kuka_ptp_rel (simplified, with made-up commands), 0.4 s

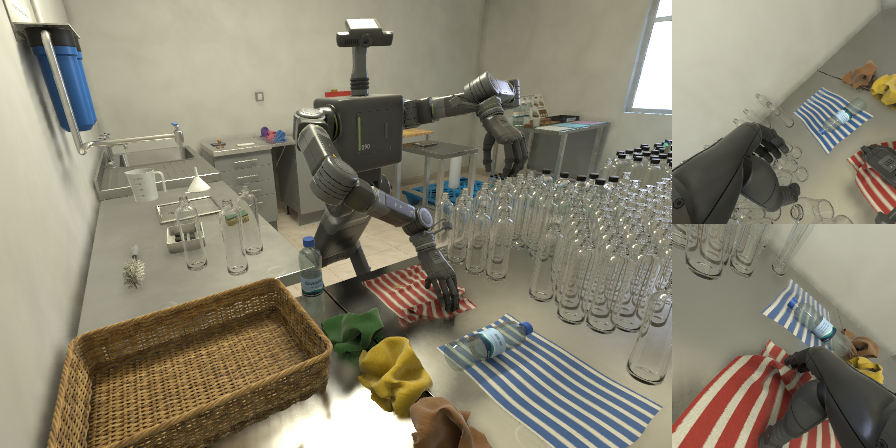R joints 74 23 -118 96 27 -68 112, 463 -86 13, 2 0 -100, 99 -17 2, 96, tips 15 -12 123, 21 106 124, 4 109 125, -12 107 122, -28 105 102. L joints 102 31 -88 103 69 -77 63, 503 52 363, 1 0 -100, -98 22 -1, 46, tips 15 -17 124, 21 -77 125, 4 -77 125, -13 -77 122, -28 -79 109. Torso joints 362. Base. Camera 1023 -813 604, -77 52 -38, 57 82 -4

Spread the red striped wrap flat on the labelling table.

R: PTP_REL {A1 0.46, A2 0.23, A3 0.43, A4 -0.59, A5 2.13, A6 1.24, A7 -1.57}
R: SET_thumb({thumb_x -0.1, thumb_y 2.3, thumb_z 0.6})
R: SET_middle({middle_x 0.0, middle_y -1.5, middle_z 0.1})
L: GRIP(46.0)
